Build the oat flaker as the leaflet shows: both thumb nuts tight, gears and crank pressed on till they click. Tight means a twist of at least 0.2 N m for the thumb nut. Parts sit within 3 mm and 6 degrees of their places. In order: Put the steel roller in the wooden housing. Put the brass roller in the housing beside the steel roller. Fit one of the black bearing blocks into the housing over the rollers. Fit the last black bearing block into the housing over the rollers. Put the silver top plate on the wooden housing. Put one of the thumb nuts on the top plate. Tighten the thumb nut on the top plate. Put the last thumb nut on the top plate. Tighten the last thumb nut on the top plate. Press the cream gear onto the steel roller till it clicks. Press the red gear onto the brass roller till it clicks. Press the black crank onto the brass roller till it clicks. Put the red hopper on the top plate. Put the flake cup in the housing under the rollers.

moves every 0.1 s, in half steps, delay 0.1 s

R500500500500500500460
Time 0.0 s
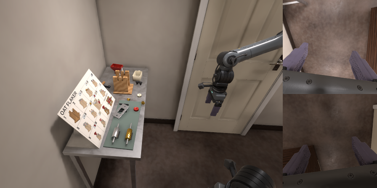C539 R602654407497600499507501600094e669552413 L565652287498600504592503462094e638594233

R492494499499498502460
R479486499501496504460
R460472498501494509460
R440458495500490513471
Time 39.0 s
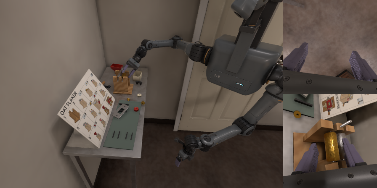C539 R474659507446562443424435501062e580621576 L572746377496600501587503550094e660687402

R559498502500448483500
R549504494502450484500e465428498
R534504495500460487500e467402492
R528506499502470490500e474394489
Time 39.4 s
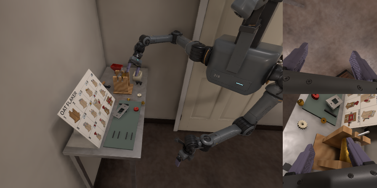C539 R486659508475566429422443474072e578610577 L572746377496600501587503550094e660687401

R528506499501472492500e473400480
R528504499502472490500e469408474
R529504502504472489500e461410462
R530504505506470489500e456410452
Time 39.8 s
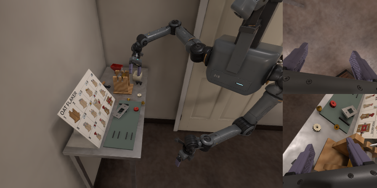C539 R492660508496568427425449457072e572589572 L572746377496600501587503550094e660687402

R532506505506468489500e453420447
R535504509507468488500e452428440
R538504514509466486500e451430431
R539504516511466487500e448436421
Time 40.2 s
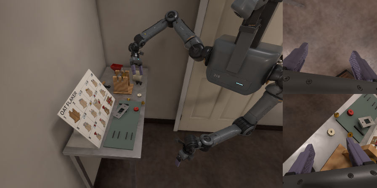C539 R499660509519571432434458437072e562570561 L572746377496600501587503550094e660687401

R542502526517470483500e452440416
R550502544528478476500e458444410
R542504547532498476500e475458429
R519506537526528482500e502482482
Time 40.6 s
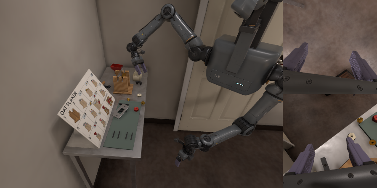C539 R509661516542576450443479420072e551557542 L572746377496600501587503550094e660687401

R499508527517550487500e527502531
R489510517510560491500e540514555
R484514509507562492500e546522561
R480516503506560494500
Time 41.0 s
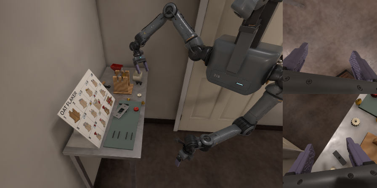C539 R508663522530578446416494446072e556556545 L572746377496600501587503550094e660687402

R478516501504560495500
R478516501503562497500
R478516501503562499500
R477518500501560498500
